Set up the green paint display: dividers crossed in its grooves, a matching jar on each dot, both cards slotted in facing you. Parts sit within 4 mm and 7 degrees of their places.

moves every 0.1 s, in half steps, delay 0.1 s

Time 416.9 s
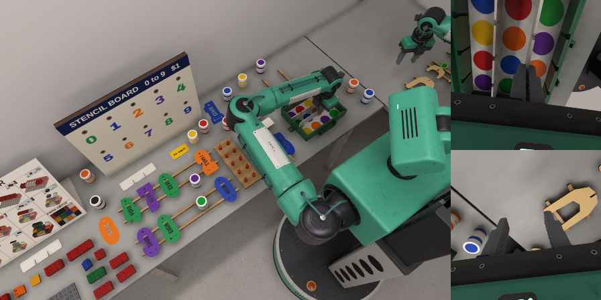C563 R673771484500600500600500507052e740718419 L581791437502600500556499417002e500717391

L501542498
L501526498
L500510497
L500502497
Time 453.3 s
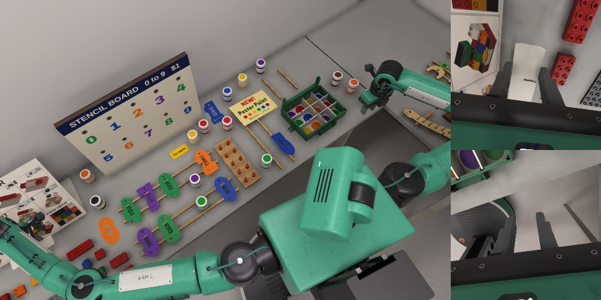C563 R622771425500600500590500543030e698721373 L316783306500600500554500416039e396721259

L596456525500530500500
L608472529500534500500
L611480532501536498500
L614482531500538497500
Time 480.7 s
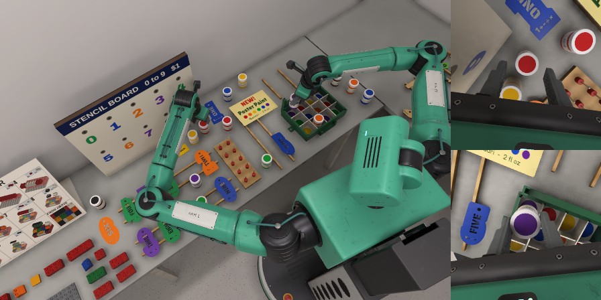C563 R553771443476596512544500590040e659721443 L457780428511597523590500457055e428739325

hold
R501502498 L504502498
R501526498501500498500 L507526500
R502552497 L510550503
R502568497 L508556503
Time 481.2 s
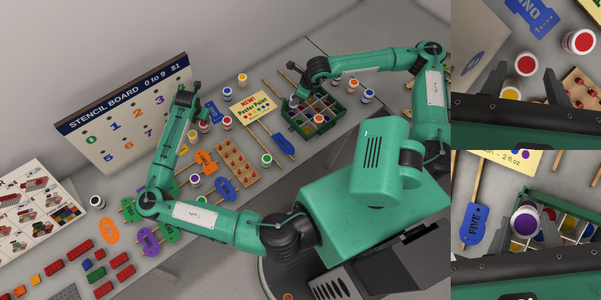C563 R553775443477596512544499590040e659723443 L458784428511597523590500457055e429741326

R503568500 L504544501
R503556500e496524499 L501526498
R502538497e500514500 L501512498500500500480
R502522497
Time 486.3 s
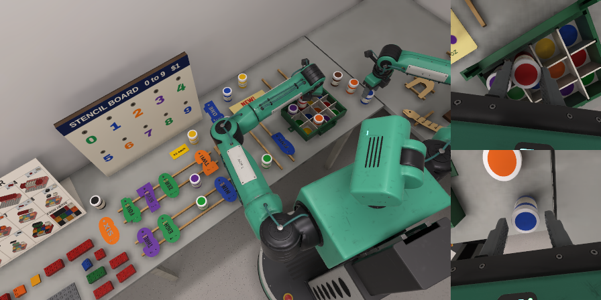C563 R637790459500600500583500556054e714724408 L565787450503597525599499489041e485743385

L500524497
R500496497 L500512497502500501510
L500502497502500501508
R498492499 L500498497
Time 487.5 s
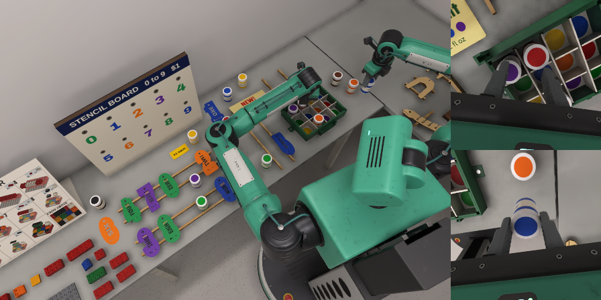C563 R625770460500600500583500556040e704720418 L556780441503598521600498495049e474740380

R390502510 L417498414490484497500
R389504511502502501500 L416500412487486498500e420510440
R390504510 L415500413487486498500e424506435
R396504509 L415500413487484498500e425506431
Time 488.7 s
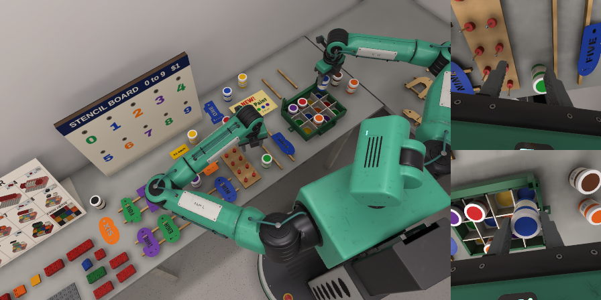C563 R586771465499600500583500556040e675718437 L504780389506600499595495529056e430742327

L417500414487484498500
L418500416487486498500
L420498414487486498500
L418498416488484499500
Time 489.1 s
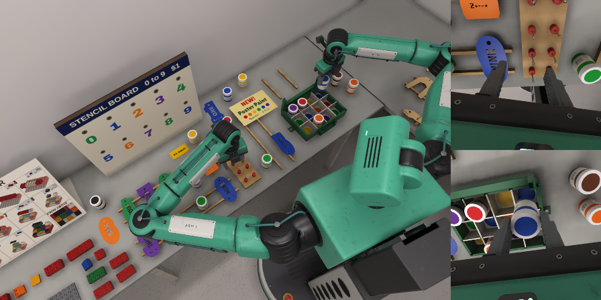C563 R586771465499600500583500556040e675718437 L488780373508599491592496539056e424739308

L418498416488484499500
L418498416488486499500
L422498418488486499500
L426498422488486499500
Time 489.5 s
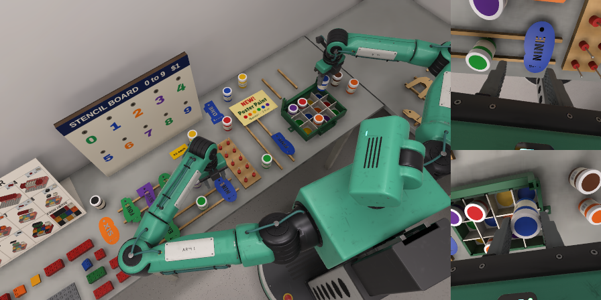C563 R586771465500600500583500556040e675718437 L469780353512598484587498550056e424730275

L441498438491488498500
L460498457494492498500
L481498478
hold
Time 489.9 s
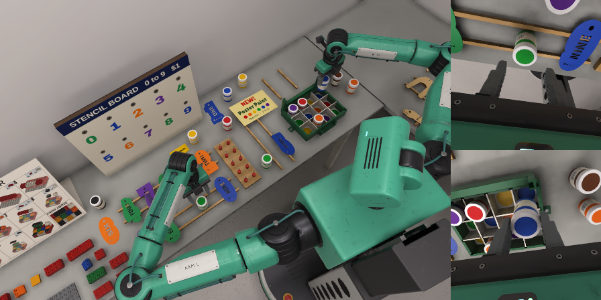C563 R586771465500600500583500556040e675718437 L457780342515597479582499557056e426725263

L501498498499500502500
hold
hold
hold
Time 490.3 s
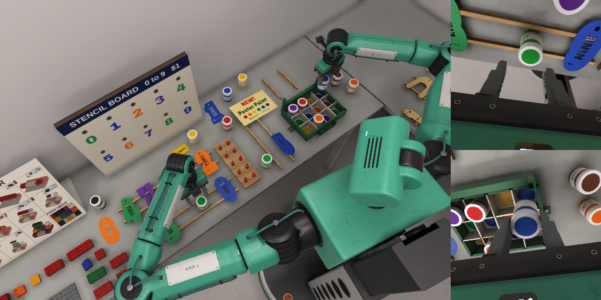C563 R586771465500600500583500556040e675718437 L457780342515597479582500557056e426725263

R503498500 L503500500
R506498499 L504500501
hold
hold
hold
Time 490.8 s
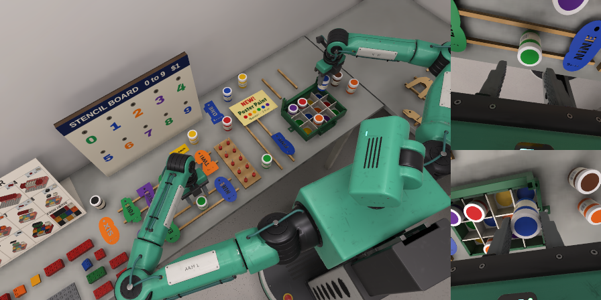C563 R586771465500600500583500556040e675718437 L458780342514597479582500557056e426725263

R500526500 L507524500
R500554500 L512550501
R501570498 L510556500
R501566498 L503544500
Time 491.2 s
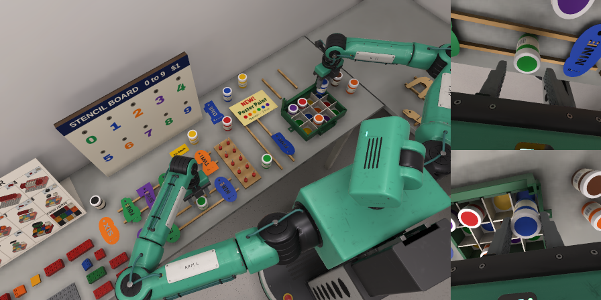C563 R586780465500600500583500556040e675722437 L459788342515597479582500557056e426727264

R502556497 L501530498
R501540498 L501516498500500500480
R501524498 L501502498
R501512498500498500510 L501496498
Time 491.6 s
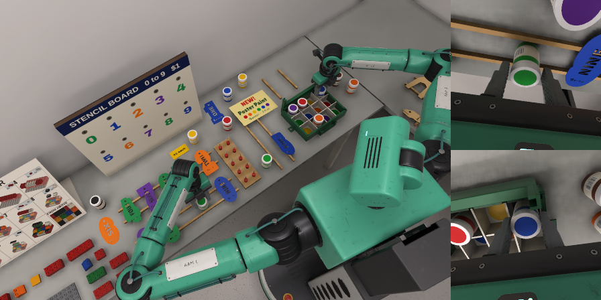C563 R586790465500600500583500556040e675726438 L459793342515597478582500557041e426728265

R501502498500498500508
R501496498 L501492498
L501470498500500500493
R503494500 L503444500500500500504
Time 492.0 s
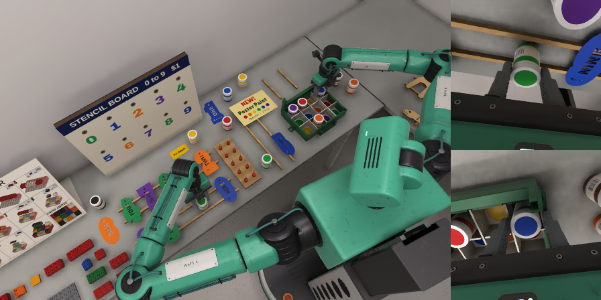C563 R586790465500600500583500556048e674726438 L459790342515597478582500557041e426727265

R503478500 L506416502
R506456499500502500500 L514400508
R520436503500504500500 L538416529501498498500e485500549
R541428509500508500500 L561444551500496500500e479516587
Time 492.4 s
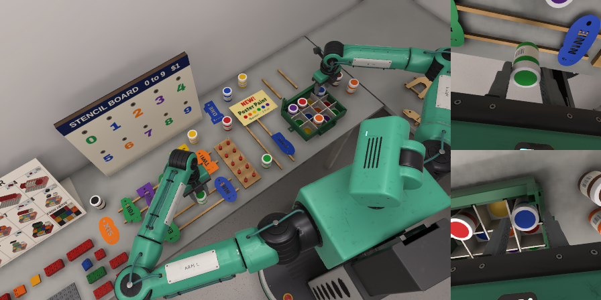C563 R587782465500600500583500555048e676723437 L462773345515597479582500557041e425726268

R569450515500514500500 L579472568500494500500e480528616
R588478519500518500507 L589492575498494499500e487534630
R598502519500518500500 L591500576501494498500e495528629
R598510519500518500500 L587502574501494498500e507526630
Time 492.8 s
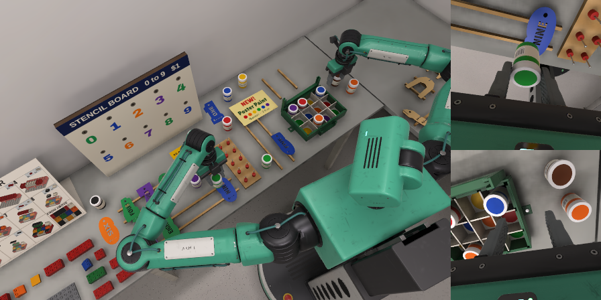C563 R604776469500600500589500545055e689721430 L479769360516597479580500560041e422731294

R595514517500518500500 L589502572501494498500
R585514517500516500500 L589502572500494500500
R563510513498512499500 L586502572500492500500
R540506507498508499500 L585502574501494498500
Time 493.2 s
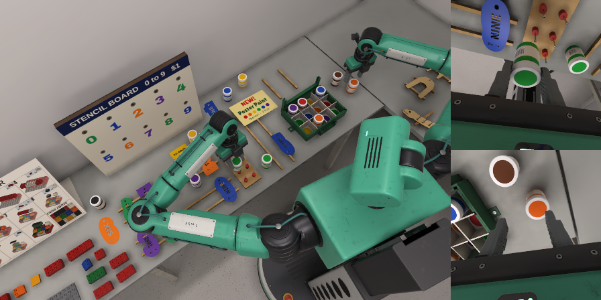C563 R621779473500600500594501535055e700722422 L498770376516596479577501564041e426736321

R519500502501504498500 L585502574501494498500
L586502572503494500500
L587502571503494500500
L587502571501494498500
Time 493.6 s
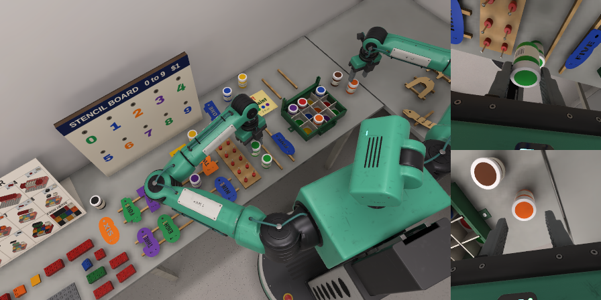C563 R624780473500600500594500533055e701722421 L516771391517596480574500567041e437739344

L584500571501494498500
L585500574500494500500e568492589
L583502573502492501500e571492581
L584502571503492500500e576496575
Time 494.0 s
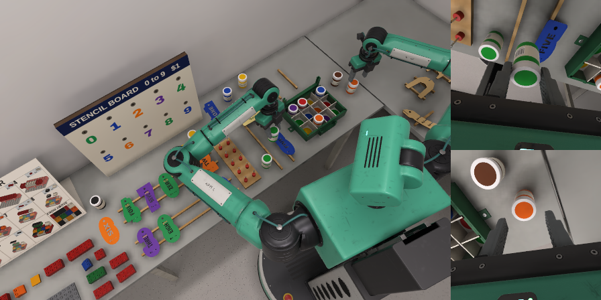C563 R624780473500600500594500533055e701722421 L534772407518596481571501571041e452738363

L584502571501494498500
L583500573501494498500
L580500570501494498500
L576502565503494500500
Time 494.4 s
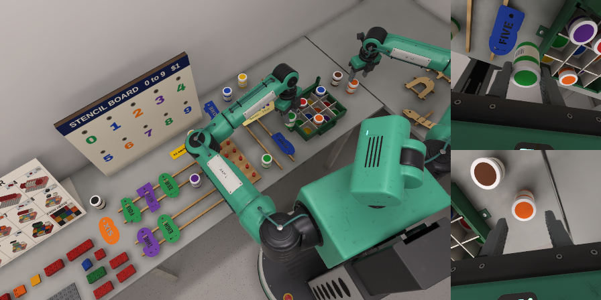C563 R624780473500600500594500533055e701722421 L552772423519596481567501574041e469738377

L558502549503496500500
L536500532
L514498515501498498500
L502496504
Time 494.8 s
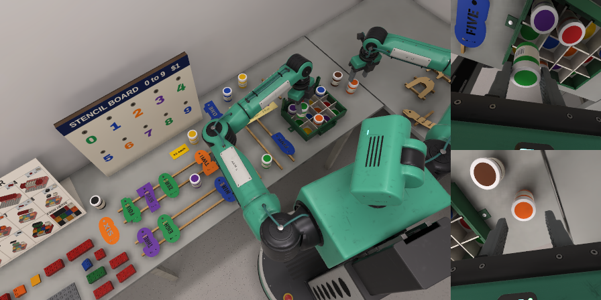C563 R624780473500600500594500533055e701722421 L561773431519597482566500575041e479737383

hold
hold
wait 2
R497498498 L496498495
hold
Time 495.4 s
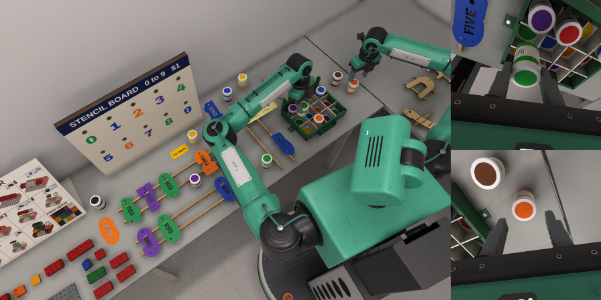C563 R624780473500600500594500533055e701722421 L561773431520596483565500576041e479737383

hold
hold
R498522499 L500524497
R496544502 L502552497499500502500
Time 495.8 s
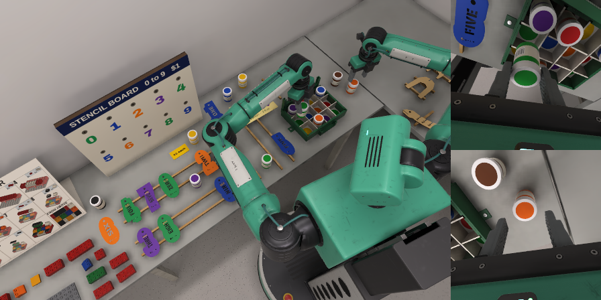C563 R624780473500600500594500533055e701722421 L561773431520596483565500576041e479738383

R497550500 L501568498
R497542498 L501566498e504528495
R501528496 L500554497
R500514497500500500480 L498538496
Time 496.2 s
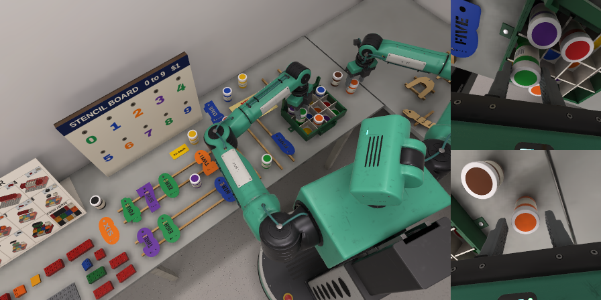C563 R623790474500600500594500533055e700725422 L562787431519596482565501576041e479744382

R500502497 L497522498
R498496496 L498514499500500500510
L500504497500500500507
R500492497 L500498497
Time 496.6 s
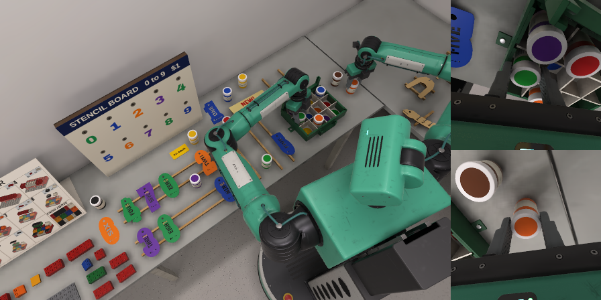C563 R623791474500600500594500533041e700725422 L561792431519596482565501576048e480746381

R498472499502500501493 L500494497
R498446499502500501504e499482502 L498490499
R496418495500498500500e498474503 L495470496502500501500
R487402490500496500500e492472507 L485448496503502502500e499486504
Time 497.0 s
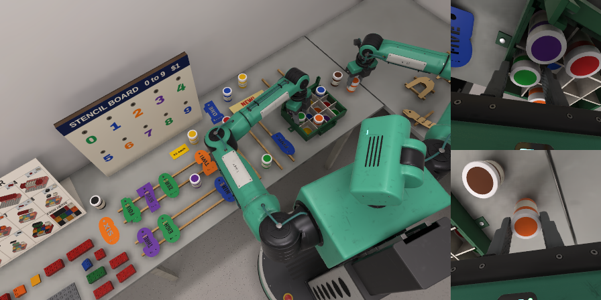C563 R623784474500600500594500533040e700722422 L561791431519596482565501576048e479744381

R462416474500486500500e481478516 L452442497508504506500e469466494
R435442456500476500500 L417452497513508510500e444458481
R415472443500470500500 L390470500516510512500e430464467
R409494438500468500500 L382490496516510515507e430478460
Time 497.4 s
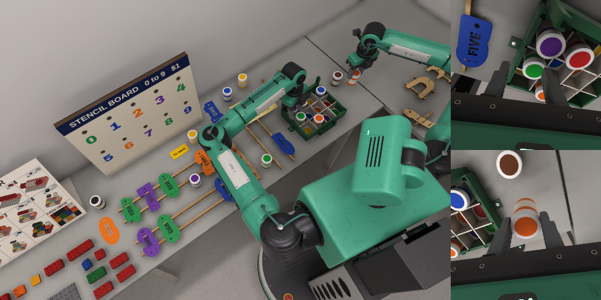C563 R614769468500600500589500545040e695718426 L549780431513598488569499573048e469737377

R409506438500468500500 L380500497515510516500e431480455
R410504440500468500500 L383498499516512515500
R411504438500468500500 L383498499518512516500
R416502442500470500500 L381498498518510516500
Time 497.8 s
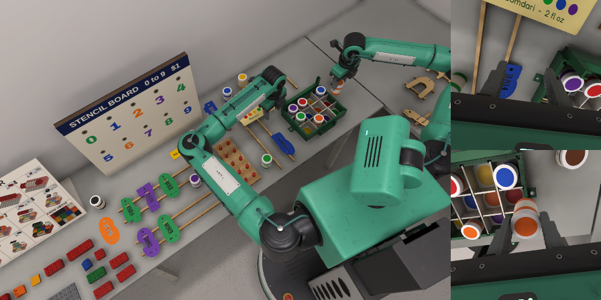C563 R594770455500600501576500565040e683718434 L524780431502600500574499567055e454734366

R437500457500478500500 L382498496516510515500
R459500471502484501500 L381496498516510515500
R482500484 L384496498518510516500e445486433
L393496499516510515500e455484441
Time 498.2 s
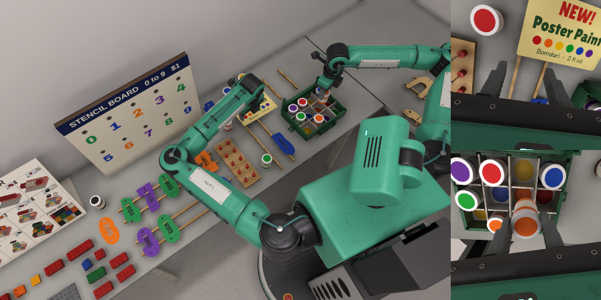C563 R582771447500600501566499576040e675719437 L499780431492599512579499561055e441732352

L416496499513508512500
L447498497507506508500
L474498498
L491498498502500501500
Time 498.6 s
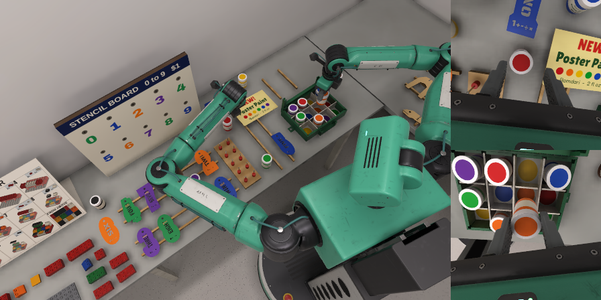C563 R582771447500600501566499575040e675719437 L484780431486597521583500556055e436730345

hold
hold
hold
hold
L503500500
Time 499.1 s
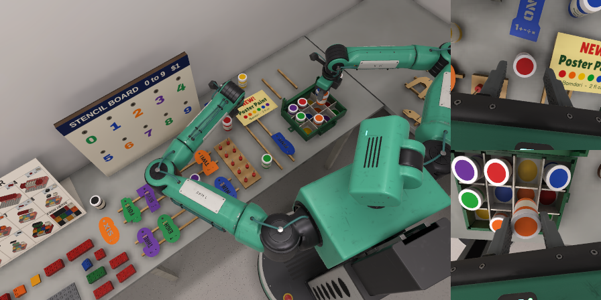C563 R582771447500600501566499575040e675719437 L483780431485597521582500557055e436730344

hold
hold
hold
R498524499498500499500 L500526497
